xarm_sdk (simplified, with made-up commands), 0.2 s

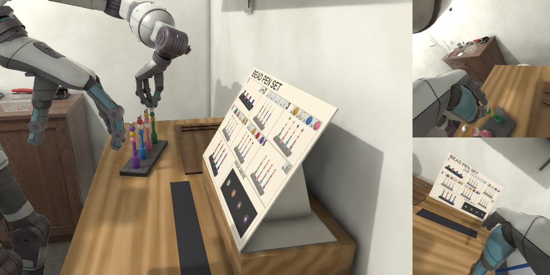R 489 -348 289, 0 0 -100, 100 0 0, 119, tips 21 -14 152, 30 130 154, 6 130 155. L 502 276 183, 0 0 -100, 89 -45 0, 0, tips 22 -46 153, 34 -68 154, 9 -65 154. Base. Camera 720 -845 482, -1 93 -37, 100 1 -1
right.set_servo_cartesian([488.5, -348.2, 288.9, -179.8, 0.2, 89.9])
right.set_gripper_position(850)
right.move_thumb(21.3, -13.6, 151.9)
right.move_index(29.9, 129.6, 153.6)
right.move_middle(5.7, 130.3, 154.5)
left.set_servo_cartesian([501.5, 275.6, 182.6, -179.8, 0.1, 63.1])
left.set_gripper_position(0)
left.move_thumb(21.7, -46.1, 153.1)
left.move_index(33.9, -67.7, 154.3)
left.move_middle(8.5, -65.4, 154.0)
base.move(0.0, 0.0, 0.0)

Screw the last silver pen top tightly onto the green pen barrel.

right.set_servo_cartesian([488.6, -348.5, 288.8, -179.8, 0.2, 89.9])
right.move_thumb(21.2, -13.5, 151.9)
right.move_index(30.0, 129.5, 153.6)
left.set_servo_cartesian([501.4, 275.9, 181.9, -179.8, 0.0, 63.4])
left.move_thumb(22.1, -48.6, 152.1)
left.move_index(33.4, -66.7, 153.8)
left.move_middle(8.5, -65.4, 153.5)
base.move(0.1, 0.0, 0.0)
